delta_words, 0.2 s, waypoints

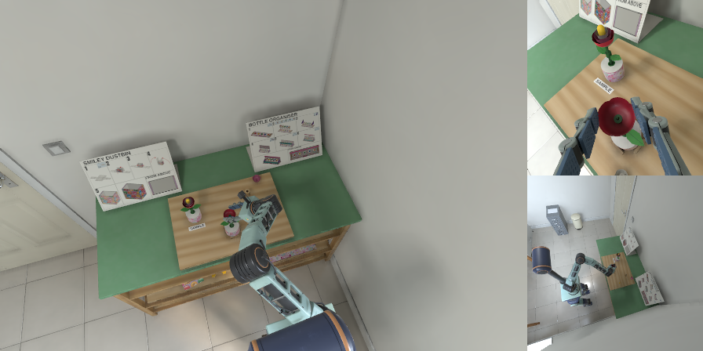R -145 1297 608, -65 73 22, 32 0 95, 52. Camera 1522, 0 85 53, 100 0 0

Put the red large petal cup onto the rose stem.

R down 22 tipaway 0 close 1
